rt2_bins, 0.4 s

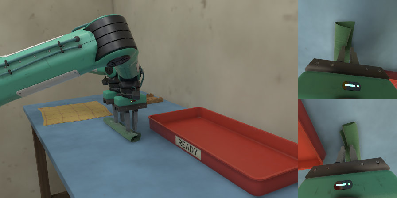R 610 -87 30, -1 0 -100, -100 5 1, 16. L 616 35 30, 0 0 -100, 100 -3 0, 16. Base. Camera 167 -1017 397, 47 85 -25, 87 -50 -3

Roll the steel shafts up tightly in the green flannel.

0 104 129 142 128 128 128 219 101 128 142 128 128 128 219 128 128 128
